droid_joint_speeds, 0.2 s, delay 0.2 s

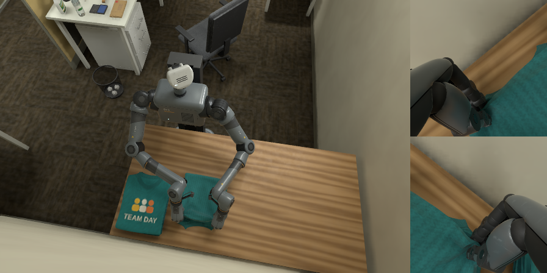R joints 59 16 -67 76 25 -68 72, 650 96 53, 2 7 -100, 100 8 3, 0, tips 18 32 123, 24 49 124, 6 49 125, -13 48 121. L joints 23 45 -22 96 41 -62 22, 649 293 51, 1 -8 -100, -99 12 -2, 4, tips 17 -28 124, 24 -48 124, 6 -49 125, -13 -48 121. Torso joints 582. Base. Camera 786 263 1557, -41 -7 -91, -16 99 0

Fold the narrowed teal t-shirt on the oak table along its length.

[-0.06, 0.05, 0.02, 0.14, 0.03, -0.04, -0.02, 1.00, 0.000, 0.000, 0.000, 0.000, 0.000, 0.000, 0.000, 0.000, 0.000, 0.000, 0.000, 0.000, -0.03, 0.00, -0.01, 0.03, 0.01, -0.01, -0.01, 1.00, 0.000, 0.000, 0.000, 0.000, 0.000, 0.000, 0.000, 0.000, 0.000, 0.000, 0.000, 0.000, 0.000, 0.000, 0.000, 0.00]
